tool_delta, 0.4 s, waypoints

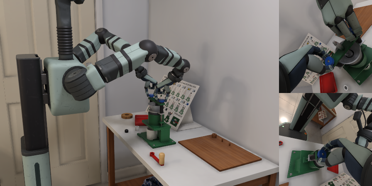R 116 366 1344, -1 100 0, -96 -1 28, 26, tips 13 21 105, 20 59 106, 5 59 106, -8 34 55. L 66 365 1451, 0 100 0, -95 0 -31, 25, tips 12 -20 104, 20 -58 106, 5 -57 106, -9 -34 55. Base. Camera 609, 0 24 97, 100 0 0

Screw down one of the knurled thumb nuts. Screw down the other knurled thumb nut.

R501500499500500490482t501511497i499495499m500495498r500500497 L501500500500499490483t503485496i499506498m500507497r500500498
